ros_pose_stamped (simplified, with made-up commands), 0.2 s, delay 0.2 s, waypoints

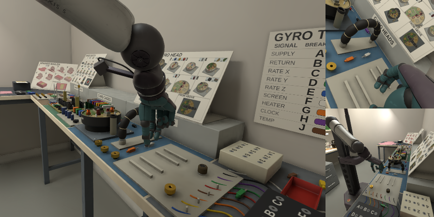R 471 -273 907, 0 0 -100, 90 44 0, 31, tips 15 24 124, 24 69 125, 6 70 125, -10 40 66, -22 39 60. Base. Camera 165 -587 1081, 72 66 -21, 68 -73 7
pose: {position: {x: 0.4713, y: -0.2729, z: 0.9073}, orientation: {x: -0.528, y: -0.849, z: -0.001, w: 0.001}}
gripper: {position: 0.0306}
thumb: {thumb_x: 0.0149, thumb_y: 0.0240, thumb_z: 0.1242}
index: {index_x: 0.0238, index_y: 0.0693, index_z: 0.1251}
middle: {middle_x: 0.0064, middle_y: 0.0698, middle_z: 0.1251}
ring: {ring_x: -0.0098, ring_y: 0.0402, ring_z: 0.0661}
little: {little_x: -0.0216, little_y: 0.0393, little_z: 0.0597}
base: {forward: 0.0000, left: 0.0000, turn_left: 0.000}

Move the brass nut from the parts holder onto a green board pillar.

pose: {position: {x: 0.4510, y: -0.3614, z: 0.8576}, orientation: {x: -0.528, y: -0.849, z: 0.002, w: 0.000}}
gripper: {position: 0.0299}
thumb: {thumb_x: 0.0151, thumb_y: 0.0242, thumb_z: 0.1242}
middle: {middle_x: 0.0064, middle_y: 0.0694, middle_z: 0.1250}
ring: {ring_x: -0.0098, ring_y: 0.0402, ring_z: 0.0653}
little: {little_x: -0.0214, little_y: 0.0394, little_z: 0.0597}
base: {forward: 0.0004, left: -0.0007, turn_left: 0.000}
